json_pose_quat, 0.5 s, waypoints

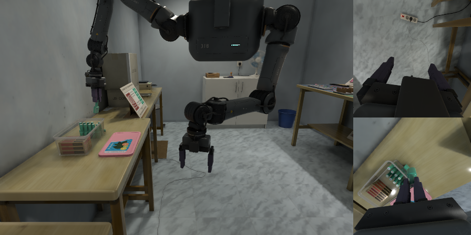R 151 -657 186, 7 -4 -100, -98 18 -8, 14. L 390 -38 13, 0 0 -100, 0 -100 0, 94. Base. Camera 1043 107 408, -91 -30 -29, -31 95 -1
{"right": {"position": [0.151, -0.657, 0.186], "rotation": [0.013, -0.640, 0.767, -0.039], "gripper": 0.014}, "left": {"position": [0.390, -0.038, 0.013], "rotation": [0.000, -1.000, 0.000, 0.000], "gripper": 0.094}, "base": [0.000, 0.000, 0.000]}

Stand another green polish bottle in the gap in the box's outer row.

{"right": {"position": [0.166, -0.651, 0.187], "rotation": [-0.001, -0.820, 0.572, -0.002], "gripper": 0.013}, "left": {"position": [0.390, -0.038, 0.014]}}
